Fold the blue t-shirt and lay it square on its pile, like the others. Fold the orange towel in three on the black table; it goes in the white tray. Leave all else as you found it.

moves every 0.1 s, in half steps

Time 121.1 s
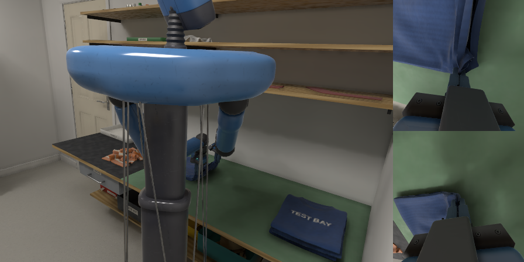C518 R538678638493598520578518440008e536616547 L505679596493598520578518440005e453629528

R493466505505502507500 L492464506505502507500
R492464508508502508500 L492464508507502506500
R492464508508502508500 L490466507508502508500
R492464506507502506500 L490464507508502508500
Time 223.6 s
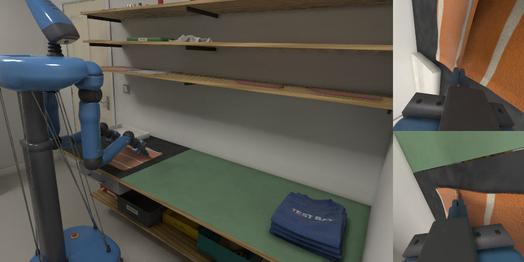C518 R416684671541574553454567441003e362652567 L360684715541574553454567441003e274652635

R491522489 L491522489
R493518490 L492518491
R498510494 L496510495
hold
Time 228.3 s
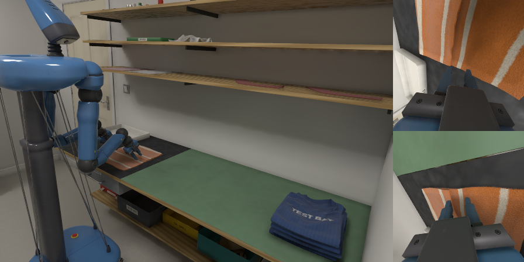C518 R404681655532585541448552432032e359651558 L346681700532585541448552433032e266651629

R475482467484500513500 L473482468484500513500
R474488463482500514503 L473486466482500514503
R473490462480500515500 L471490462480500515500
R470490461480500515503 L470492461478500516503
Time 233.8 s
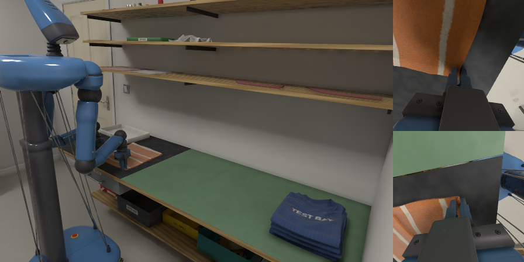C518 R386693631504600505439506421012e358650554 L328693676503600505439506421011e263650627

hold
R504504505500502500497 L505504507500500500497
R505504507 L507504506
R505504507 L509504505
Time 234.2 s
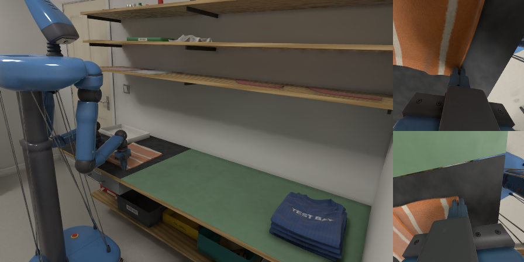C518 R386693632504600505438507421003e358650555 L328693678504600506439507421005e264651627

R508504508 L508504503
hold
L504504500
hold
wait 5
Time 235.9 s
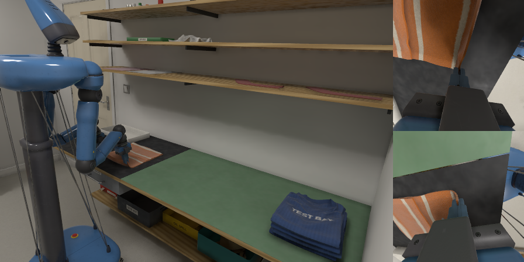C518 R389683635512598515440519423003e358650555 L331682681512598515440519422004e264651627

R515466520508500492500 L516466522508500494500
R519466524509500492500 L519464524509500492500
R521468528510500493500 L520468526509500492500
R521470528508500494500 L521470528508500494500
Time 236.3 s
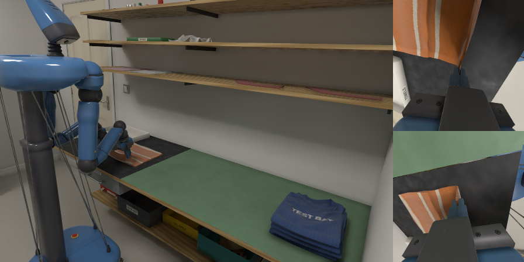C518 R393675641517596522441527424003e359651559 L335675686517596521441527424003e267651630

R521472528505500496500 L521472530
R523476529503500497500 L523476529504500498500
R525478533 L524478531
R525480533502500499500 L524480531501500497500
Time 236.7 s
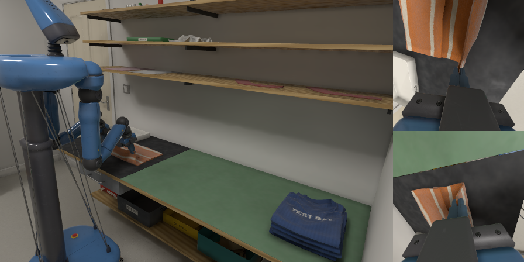C518 R398669647519595524441531425003e362652568 L340669693518595524441531425003e275652635

R525482533 L525482533501500497500
R525484533501500497500 L525484533502500499500
R525484533503500497500 L525486533504500498500
R526486535 L525488533
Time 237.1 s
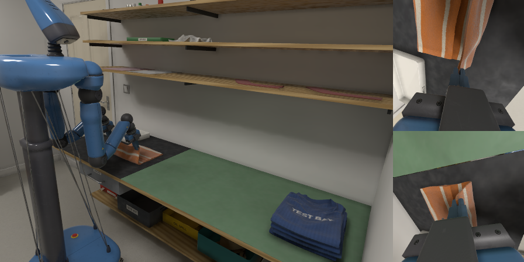C518 R403666654520595525442532425003e366652577 L345666699520595525442532425003e282652642

R526488535504500498500 L526490535
R526492535 L526492535502500499500
R526496535 L526494535
R526496535498500501500 L526496535500500500500
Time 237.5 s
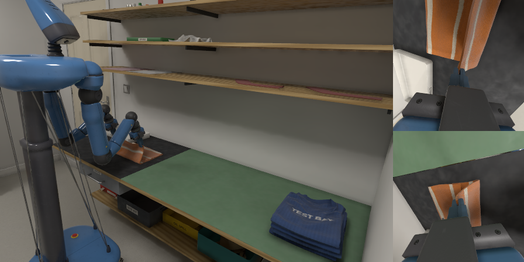C518 R410664663521594527442534426003e370651585 L352664708520594526442533426003e289651648

R525498533496500502500 L525498533496500502500
R525500533495500504500 L525502533494500502500
R526502535495500504500 L525502533495500504500
R525502533495500504500 L525502533495500504500
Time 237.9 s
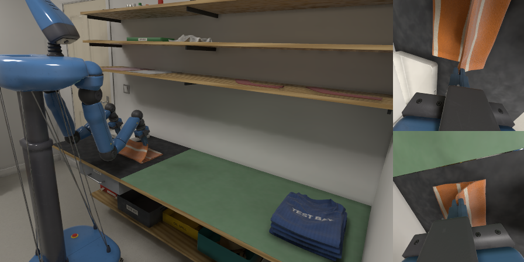C518 R416664670518596523441529425003e375649595 L357664716518596523441529425003e297649655

R524502531495500504500 L525502533493500505500
R525504533495500504500 L522504532493500505500
R525508533493500505500 L522508532495500504500
R522512532493500505500 L524512531495500504500
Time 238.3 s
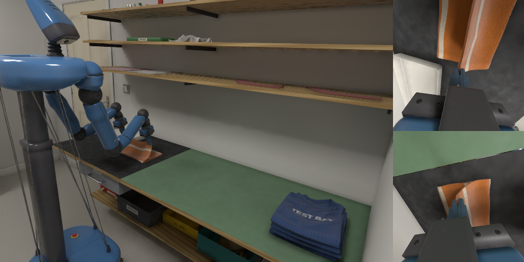C518 R421665678514597518440523423003e380645604 L363665723514597519440523423003e304645663

R522514532495500504500 L524514531493500505500
R523516529495500504500 L521516530493500505500
R523518529493500505500 L521520528493500505500
R521522528493500505500 L521522528493500505500
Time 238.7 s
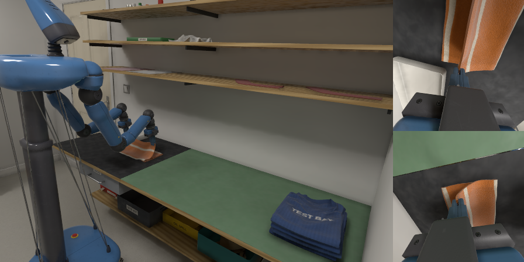C518 R426669685511598514439517422003e385641611 L368670730510599513439517422003e310641669

R520524526493500505500 L520524526493500505500
R519526524493500505500 L519526524493500505500
R516528522493500505500 L515528520493500505500
R512528517493500505500 L513528516495500504500
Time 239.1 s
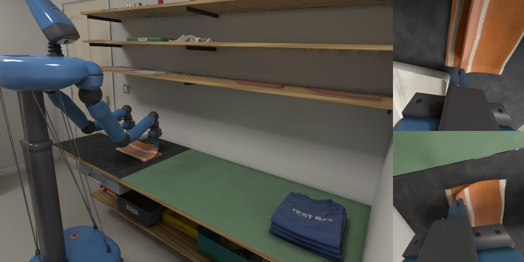C518 R431676690507599508439510422003e389637618 L372676735506600508439510422003e314637675

R510528513493500505500 L510528513495500504500
R508528509493500505500 L507528510493500505500
R505528507495500504500 L506526508493500505500
R504526505495500504500 L505526507495500504500
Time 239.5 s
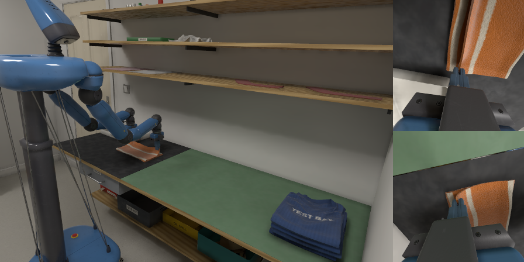C518 R432682693503600503439504421003e392633622 L374682738502600503439503421003e318633679

R504526505495500504500 L503526503497500503500
R502522504497500503500 L501524502496500502500
R500512500 L501512502
R499504498498500501500
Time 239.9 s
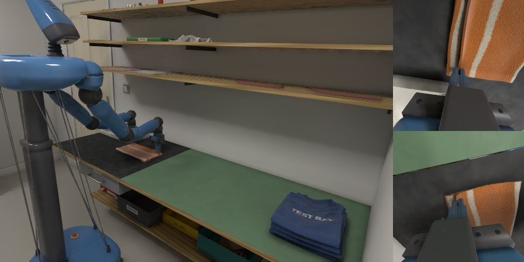C518 R433687694501600501438501421003e393631624 L375687739500600500438500421003e319631681

hold
L499500498
hold
L500500500499500503500
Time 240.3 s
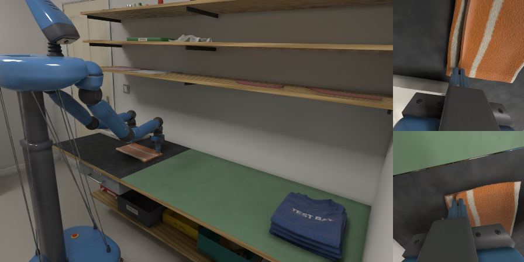C518 R433687694500600500438500421003e393631624 L375687739501600500438501421003e319631681

R501500502 L501500502
R505502507499500503500 L505502507
R506502508 L507502510498500501500
R506502508498500501500 L507502510
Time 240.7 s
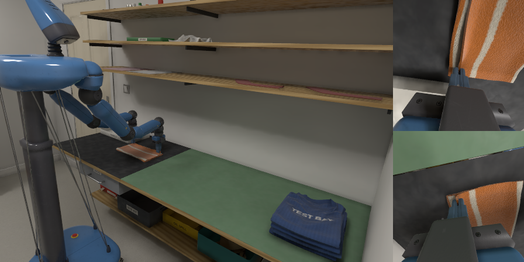C518 R434687695499600500438499421003e394629626 L375688740499600499438499421003e321629683

R502502506
L501500502
hold
hold
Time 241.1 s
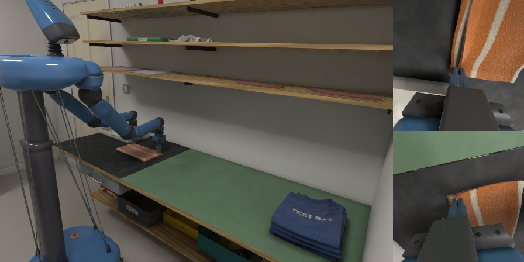C518 R434688696499600499438499421003e395628627 L376688741499600499438499421003e321628683

R500500500
hold
hold
hold
R500500500498500501510 L500500500496500502507
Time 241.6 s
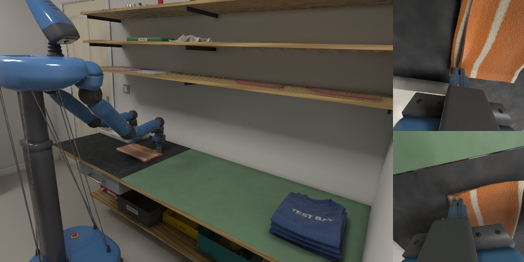C518 R434688696499600499438499421003e395628627 L376688741499600499438499421003e321628683

R500500500497500503518 L501500502497500503518
R503500503497500503500 L503500503499500503500
R504500505498500501529 L504500505498500501529
R505498507498500501500 L505498507498500501500
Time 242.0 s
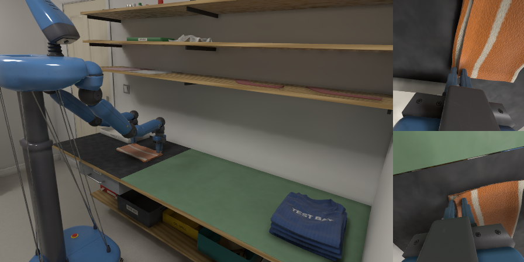C518 R435688696498600497439496421024e396626629 L377688742497600497438496421019e323626685

R505498507498500501513 L505498507498500501518
R506498508 L505500507
R506498508500500500505 L506498508500500500505
R505498507499500503500 L506498508498500501500
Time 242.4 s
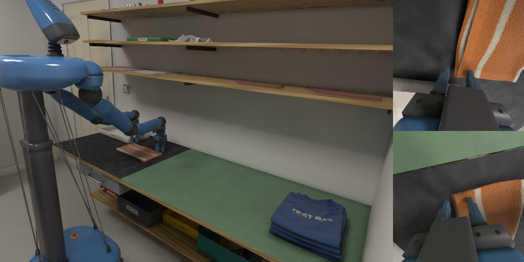C518 R436688698497600496439495421042e398622631 L378688743497600496438495421042e325622688

R507498506499500503503 L505498507499500503504
R508496508498500501500 L508496508499500503500
R506496508498500501503 L508496508498500501503
R507494510 L506492508
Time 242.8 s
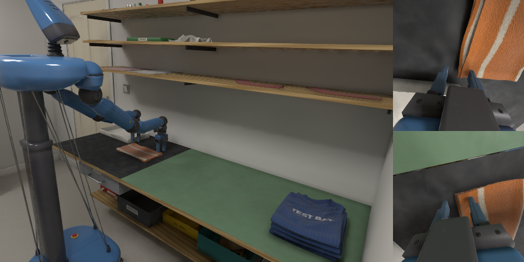C518 R437687700496600495439493421048e400618634 L379687745496600495439493421049e328618691

R506492508498500501504 L506492508498498501503
R507490510 L508490509
R508490509 L508490509
R507490506498500501500 L506490508498502501500
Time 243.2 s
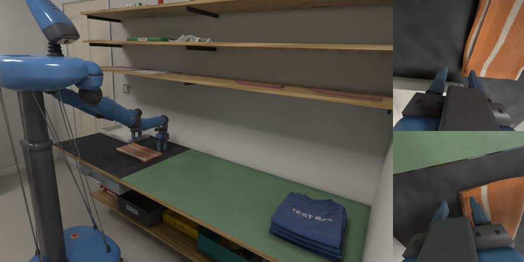C518 R439686702495600494439492421052e402613638 L381686747495600494439492421052e330613693

R504488505 L504488505
R501488502 L501488502
R498488501499500503500 L500488500
R497486499 L499486498499500503500
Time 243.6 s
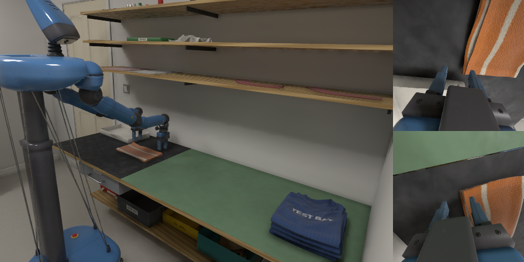C518 R439683703494600493439491422052e403610639 L382683748495600493439491422052e331611695

R499484498 L498486496
R498486494 L498484496
R498486494498500501500 L496486495498500501500
R497492497 L497490497
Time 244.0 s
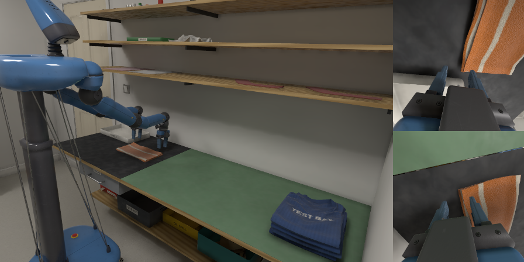C518 R439680702494599492439490422052e403612638 L381680747494599492439490422052e331611694

hold
hold
hold
hold
hold
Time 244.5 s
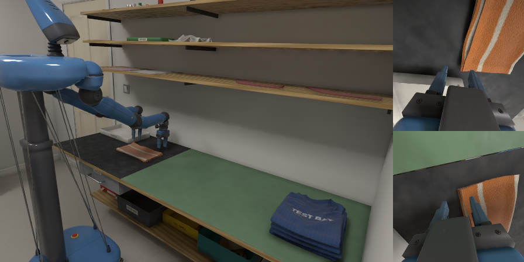C518 R439680702494599492439489422052e403612638 L381680747493599492439489422052e331611694

L502500499
hold
hold
hold
R496504495 L497504493
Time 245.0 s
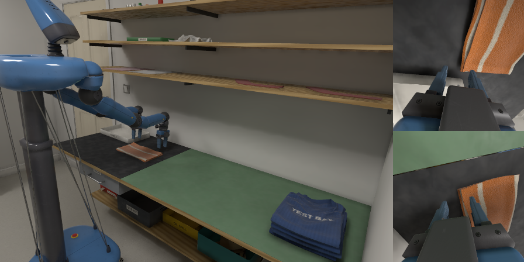C518 R439680702494599492439489422052e403612638 L381680747493599492439489422052e331611694

R492508492 L494510485
R490514491 L492514482
R490516491 L493516483
R490518491498500501500 L495520487498500501500
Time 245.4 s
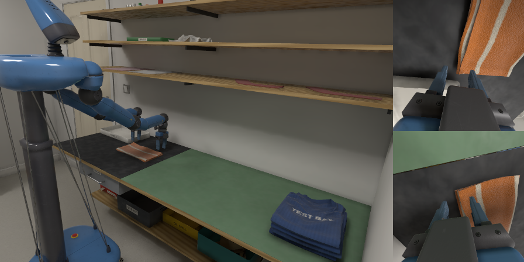C518 R437682701494599492439489422052e401615636 L380682744494599492439490422052e329616691

R493520494 L496520491
R497522497 L497522493
R498524496 L495526493
R498524496 L497524497
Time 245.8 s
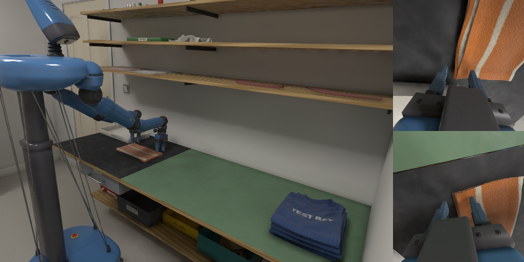C518 R436688699493599491439489422052e401615636 L379688742493599491439489422052e328617690

R499524498 L499522498
R500522500 L500520500
R500516500 L500518500
R500510500 L500510500
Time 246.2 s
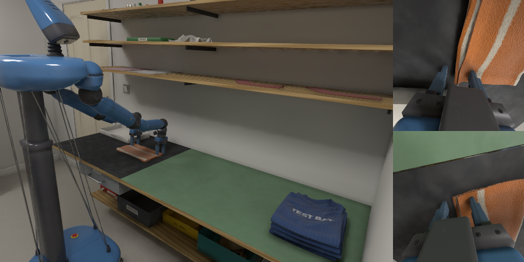C518 R436692699493599491439489422053e401613638 L379693742493599491439489422052e329616691

L500506500
hold
hold
R500506500500500500496 L500506500500498500496
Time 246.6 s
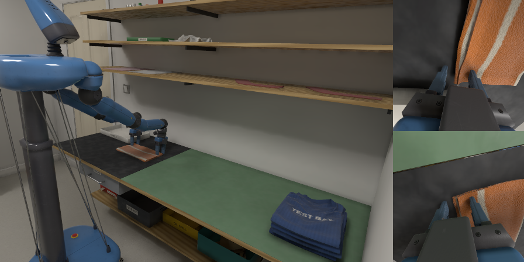C518 R436692699493599491439488422053e402613638 L379693742493599491439488422052e330615692

hold
hold
hold
R501506502502500499495 L503506501502500499496
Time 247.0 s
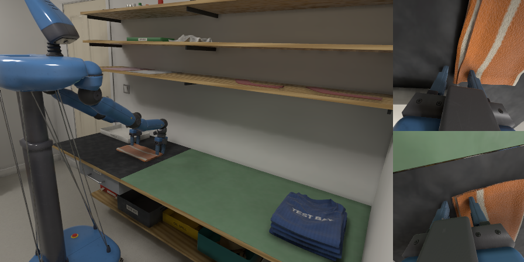C518 R436692699493599490439488422049e402612638 L379692742493599490439488421048e330615692

R500506500 L500506500
R500506500500500500496 L500506500500500500496
R499506498 L499506498
R500506500500500500496 L500506500500500500495
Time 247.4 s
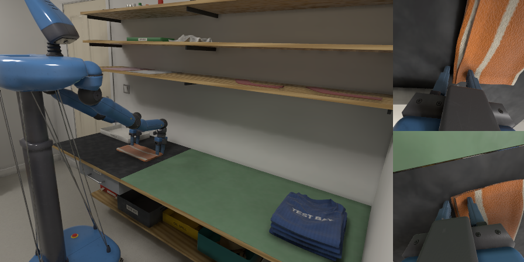C518 R435692698493599490439488422041e401614637 L378692741492599490439488421042e329616691

R499506498 L499506498
R499506498500500500495 L499506498500500500496
R497506499
R499506498500500500493 L499506498500500500493
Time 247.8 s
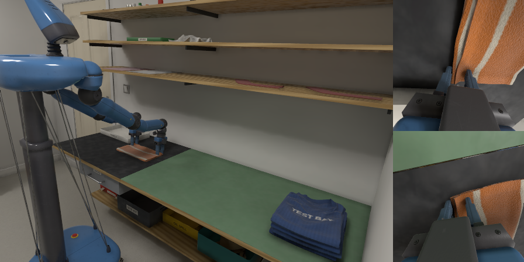C518 R435692698492599490439487422034e401615637 L378692741492599490439487421034e329616691

R498506496
R498506496500500500495 L499506498500500500497
R497506497498500501500
R496508495498500501494 L499506498500500500495
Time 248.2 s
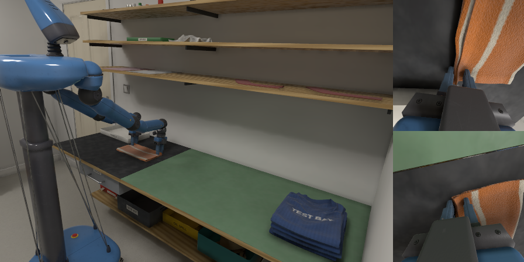C518 R434692697492599490439487422026e401616636 L377692740491599489440486422025e329617690

R495506493 L497506497
R495506493498500501495 L497506497500500500495
R494508492 L496506495
R494508492499500503494 L496506495500500500494
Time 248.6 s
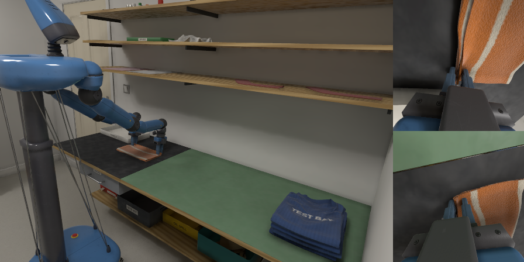C518 R434692697492599490439487422018e400617635 L377692740491599489439486422019e328619690

R494508492 L496506495
R494508492498500501496 L495508493500500500494
L495506493
R493506494498498501497 L494508492
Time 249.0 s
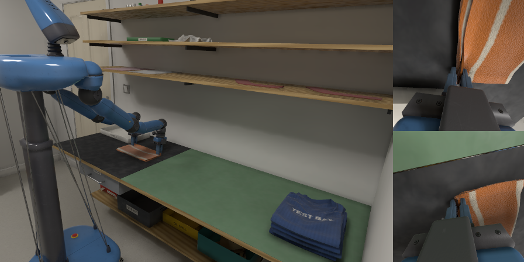C518 R434692696492599490439487422011e399619634 L377692739492599490439487422014e327620689

R492506492 L493508490
R494506492500500500497 L493508490498500501493
R494506492 L492508491
R494506492 L491510489496500502495
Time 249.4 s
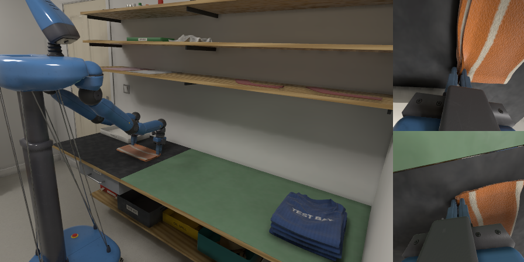C518 R433692696492599490439488422007e398621633 L377691739492599490439488421010e326622688

L492512491497500503495
hold
hold
hold
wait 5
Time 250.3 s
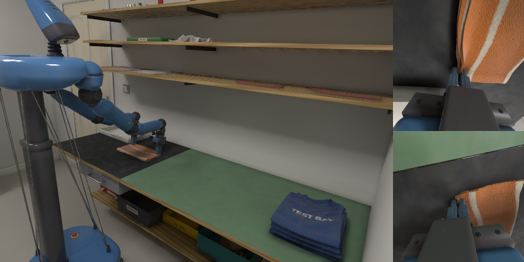C518 R433692695492599490439488422007e398621633 L377691739492599490439488421009e326622688

R494496492500500500500 L492504491498500501500
R492486491502500499500 L491492489501500497500
R492476491505500496500 L489484489503500497500
R494470492505500496500 L492474492506500498500
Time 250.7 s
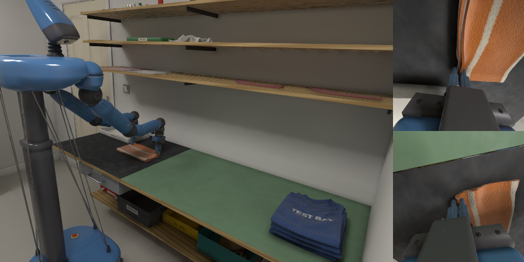C518 R432689694493599492439489421007e396626629 L376689738494599491439489421008e323626685

R494466492507500495500 L493466494507500495500
R494462492508500492500 L495462493508500494500
R494460492508500492500 L495460493510500493500
R494460492510500493500 L495460493509500492500
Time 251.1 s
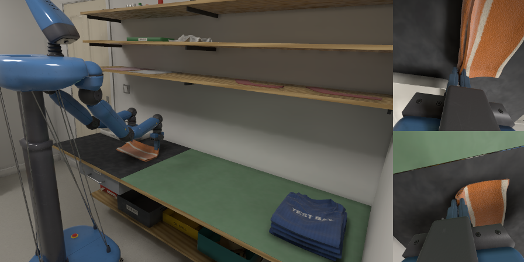C518 R431682692498600497439497421007e393631624 L374682736498600497439497421008e320631680

R494460492510500493500 L494460492509500492500
R495460493509500492500 L493460494510500493500
R497460497511500491500 L496460495512500493500
R497460497511500491500 L497458497511500491500
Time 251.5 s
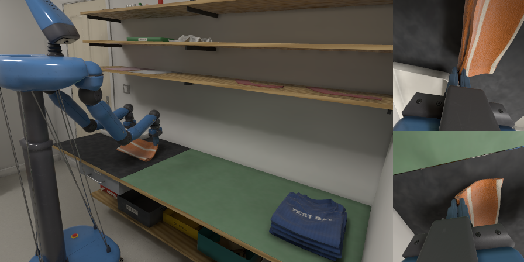C518 R430671691505600507439508421007e390635620 L373671735505600507439508421008e316635676

R499458498511500491500 L499458498511500491500
R500456500511500491500 L501458502511500491500
R500458500509500492500 L501458502511500491500
R501458502511500491500 L501458502511500491500
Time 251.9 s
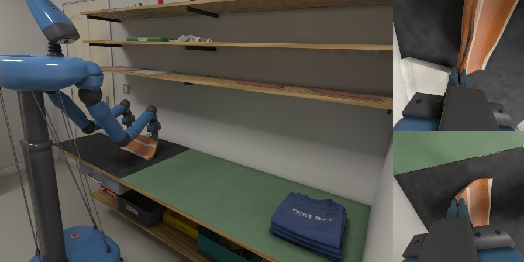C518 R430662691512598515440519422007e388637618 L373662735512598515440519422007e315637674

R502458504511500491500 L501458502511500491500
R503458501511500491500 L501456502511500491500
R503456501511500491500 L503456501511500491500
R503456503511500491500 L503458503511500491500
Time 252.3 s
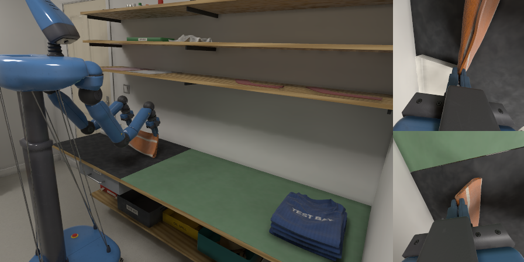C518 R430652691519595524442530425007e387638617 L374652735519595524442530424007e314638673

R505458507511500491500 L505460507512500493500
R506460508511500491500 L506460508512500493500
R507464510509500492500 L507462510511500491500
R508466509510500493500 L508466509509500492500
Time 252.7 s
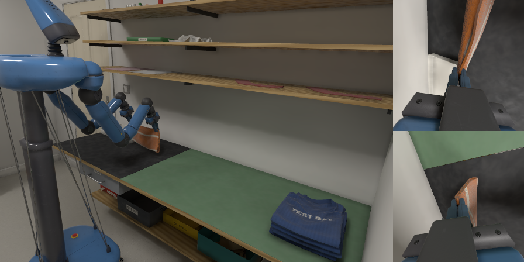C518 R431643693525592531444540427007e387637618 L375643737524592532444540427007e315637674

R508468508508500494500 L508470508508500494500
R506474508507500495500 L506474508507500495500
R502486506 L504484505505500496500
R500496500501500497500
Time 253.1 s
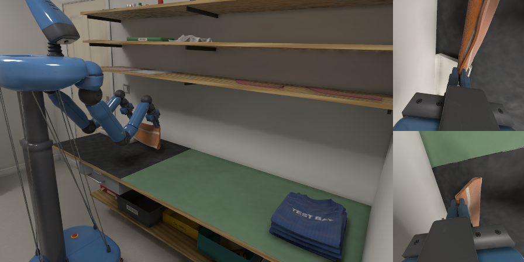C518 R433638695527589536445545430007e388636619 L376638739528589536446545429007e316636674

hold
hold
R500500500
hold
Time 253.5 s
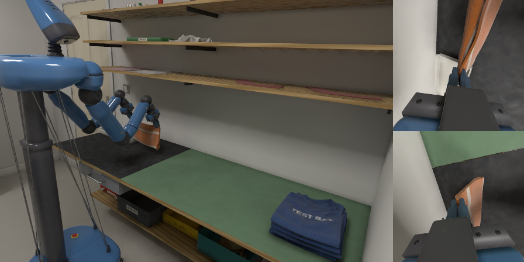C518 R433638695528589536446546430007e388636619 L376638739528589536446545429007e316637674

hold
hold
hold
hold
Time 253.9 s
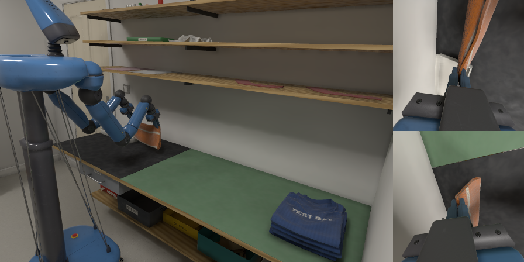C518 R433638695528589536446546429007e388636619 L376638739528589536446545429007e316637674

hold
hold
hold
hold
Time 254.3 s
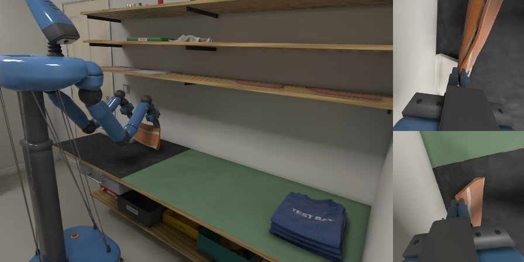C518 R433638695528589536446546429007e388636619 L376638739528589536446545429007e316637674

hold
hold
hold
hold
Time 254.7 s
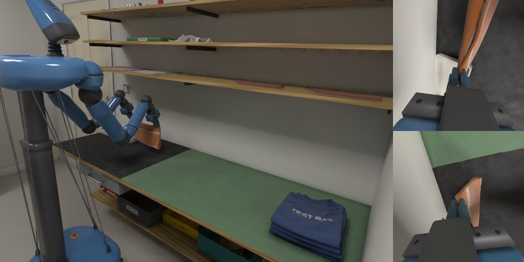C518 R433638695528589536446546429007e388636619 L376638739528589536446545429007e316637674

hold
hold
hold
hold
